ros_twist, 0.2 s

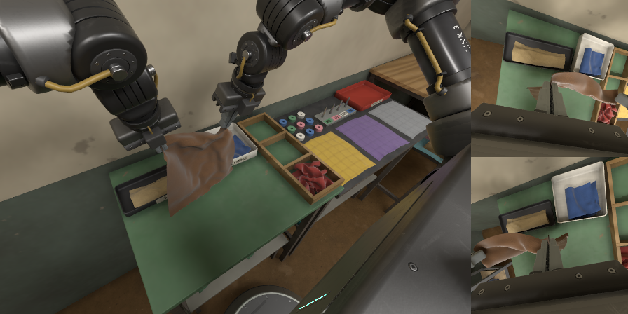R 523 -85 263, 32 17 -93, -4 -98 -19, 2. L 535 91 264, 29 -18 -94, -10 -98 16, 3. Base. Camera 161 175 615, 52 -43 -74, -60 -80 5

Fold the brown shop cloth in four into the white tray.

right_twist: {linear: {x: 0.000, y: 0.000, z: 0.000}, angular: {x: 0.00, y: 0.00, z: 0.00}}
right_gripper: {position: 0.005}
left_twist: {linear: {x: 0.000, y: 0.000, z: 0.000}, angular: {x: 0.00, y: 0.00, z: 0.00}}
left_gripper: {position: 0.002}
cmd_vel: {linear: {x: 0.000, y: 0.000}, angular: {z: 0.00}}
